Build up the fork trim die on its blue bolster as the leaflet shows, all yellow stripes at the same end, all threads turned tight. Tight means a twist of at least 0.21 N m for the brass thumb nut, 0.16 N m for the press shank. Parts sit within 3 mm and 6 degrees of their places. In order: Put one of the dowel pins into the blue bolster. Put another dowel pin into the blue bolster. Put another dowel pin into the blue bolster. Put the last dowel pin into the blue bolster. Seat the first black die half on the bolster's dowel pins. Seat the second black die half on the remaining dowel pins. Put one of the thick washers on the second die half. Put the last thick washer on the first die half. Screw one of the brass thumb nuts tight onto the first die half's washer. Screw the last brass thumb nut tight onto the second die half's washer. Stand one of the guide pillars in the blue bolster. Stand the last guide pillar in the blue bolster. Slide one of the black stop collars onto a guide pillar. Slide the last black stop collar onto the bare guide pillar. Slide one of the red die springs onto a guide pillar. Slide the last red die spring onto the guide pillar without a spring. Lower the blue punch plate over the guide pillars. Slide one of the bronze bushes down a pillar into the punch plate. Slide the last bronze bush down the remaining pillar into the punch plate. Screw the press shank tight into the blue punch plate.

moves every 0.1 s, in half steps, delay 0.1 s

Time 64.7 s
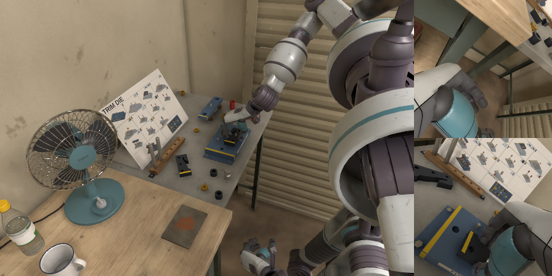C539 R524696495503600509410499543031t522534653i530587655m506584655e612572544 L541731383546540579584453475040t521473653i530412655m506412654e578661232

R502506498
R502506498
R502506500
R500496500
hold
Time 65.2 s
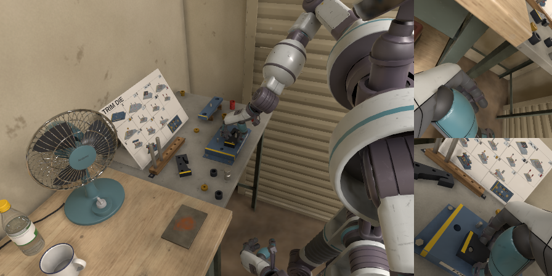C539 R523697495502600509410498543031t522534653i530587655m506584655e610572544 L541731383546540579584453475040t521473653i530412655m506412654e578661232

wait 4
Rt503529491i499480495
R502500500t501514497i500490498m500495498
Rt500500499i501500500m500500501
Rt500499500i500501500m500501500
hold
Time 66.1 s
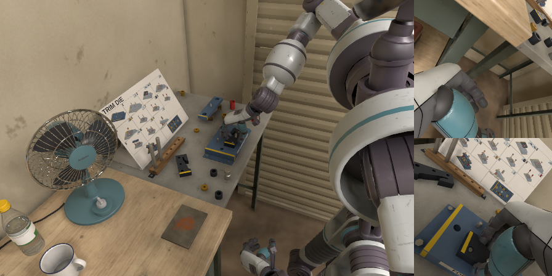C539 R523697495502600509410498543035t522531653i531589655m506585655e611572544 L541731383546540579584453475040t521473653i530412655m506412654e578661232

Rt500499500i499500500m500501499
Ri500501500m500501500
Rt500494500i500505500m500505500
Rt500492500i500508499m500509499
Ri500506499m500506499
Rt499496500i500501500m500503500
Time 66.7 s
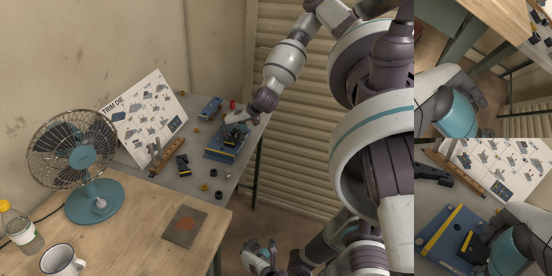C539 R524697495503600509410498543048t522525653i530596655m506592654e611573544 L541731383546540579584453475040t521473653i530412655m506412654e578661232

Ri500498500
Ri500497500
R500492500i500497500
R498478500
R498460500i500499500
